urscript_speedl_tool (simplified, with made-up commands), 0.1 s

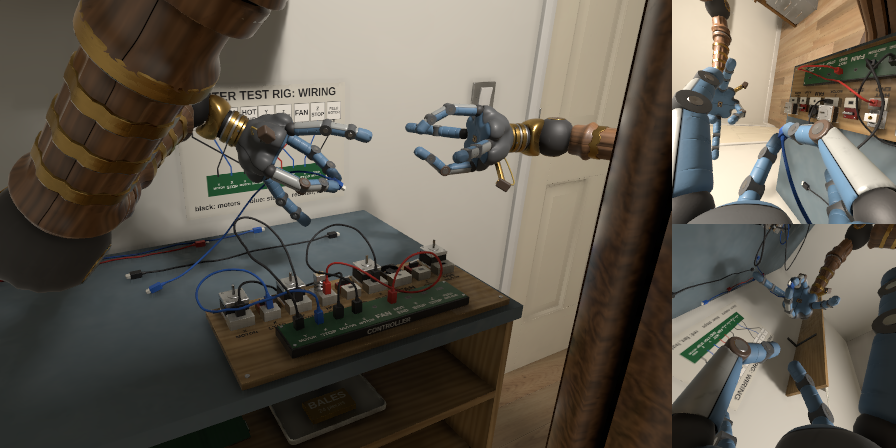R 178 197 953, -99 1 -15, -1 -100 0, 24, tips 0 -22 179, 146 0 157, 0 22 178, -146 0 158. L -6 250 842, 87 49 4, -14 34 -93, 4, tips 0 11 178, 115 0 177, 0 -13 179, -115 0 177. Base. Camera 451, 0 37 93, 100 -1 0

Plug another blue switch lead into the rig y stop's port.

right: speedl(in_tool([0.000, 0.000, 0.000, 0.00, 0.00, 0.00]), a=5)
right: rq_move(224)
right: set_thumb([0.000, 0.000, 0.000])
right: set_index([0.000, 0.000, 0.000])
right: set_middle([0.000, 0.000, 0.000])
right: set_ring([0.000, 0.000, 0.000])
left: speedl(in_tool([0.033, 0.091, 0.078, -1.02, -0.94, 0.85]), a=5)
left: rq_move(255)
left: set_thumb([0.000, 0.000, 0.000])
left: set_index([0.000, 0.000, 0.000])
left: set_middle([0.000, 0.000, 0.000])
left: set_ring([0.000, 0.000, 0.000])
set_base([0.000, 0.000, 0.00])
